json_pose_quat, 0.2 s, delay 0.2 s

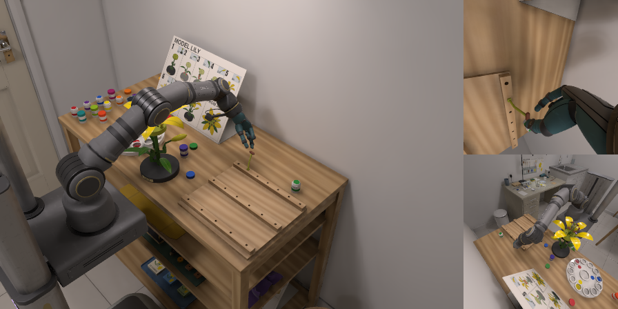R 607 -105 116, -34 -77 -53, 83 1 -55, 6, tips 18 24 105, 18 57 105, 5 28 64. Base. Camera -238 -873 1022, 54 55 -64, 71 -70 0
{"arm": {"position": [0.607, -0.105, 0.116], "rotation": [0.105, 0.522, 0.703, -0.471], "gripper": 0.006, "thumb": [0.018, 0.024, 0.105], "index": [0.018, 0.057, 0.105], "middle": [0.005, 0.028, 0.064]}, "base": [0.000, 0.000, 0.000]}

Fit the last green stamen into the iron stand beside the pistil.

{"arm": {"position": [0.600, -0.122, 0.104], "rotation": [0.105, 0.522, 0.704, -0.470], "thumb": [0.018, 0.025, 0.105], "index": [0.018, 0.056, 0.105], "middle": [0.005, 0.029, 0.064]}}
